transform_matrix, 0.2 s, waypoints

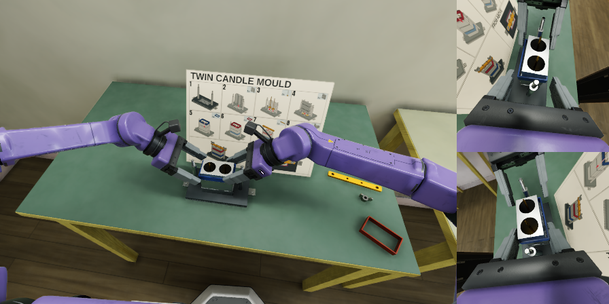R 455 17 959, 0 75 -66, 99 -9 -10, 58. L 460 111 955, -6 -75 -65, -100 8 0, 74. Base. Camera 124 4 1493, 59 4 -80, 6 -100 0
right matrix: 0.130 0.992 0.001 0.455 0.659 -0.087 0.747 0.017 0.741 -0.096 -0.664 0.959; gripper: 0.058
left matrix: -0.053 -0.996 -0.065 0.460 -0.652 0.084 -0.753 0.111 0.756 0.002 -0.654 0.955; gripper: 0.074
base: 0.000 0.000 0.000

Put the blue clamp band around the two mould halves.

right matrix: 0.130 0.991 0.002 0.455 0.660 -0.088 0.746 0.016 0.740 -0.096 -0.666 0.957; gripper: 0.048
left matrix: -0.054 -0.996 -0.065 0.460 -0.652 0.084 -0.754 0.105 0.756 0.002 -0.654 0.953
